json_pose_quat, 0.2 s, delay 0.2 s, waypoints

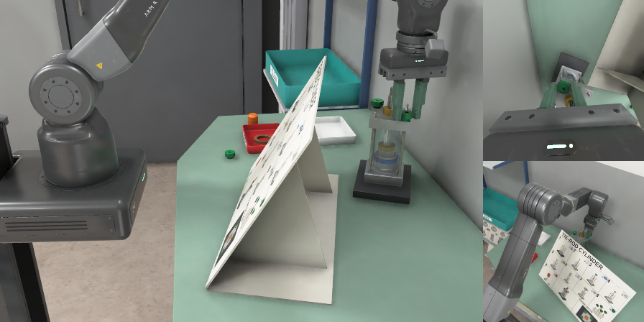R 701 -29 175, 0 0 -100, -99 -12 0, 28. Base. Camera 373 -956 531, 1 90 -44, 100 -2 -2
{"arm": {"position": [0.701, -0.029, 0.175], "rotation": [0.002, -0.748, 0.663, 0.000], "gripper": 0.028}, "base": [0.000, 0.000, 0.000]}

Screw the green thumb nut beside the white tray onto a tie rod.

{"arm": {"position": [0.702, -0.029, 0.175], "rotation": [0.002, -0.963, 0.268, 0.000]}, "base": [0.000, 0.000, 0.001]}
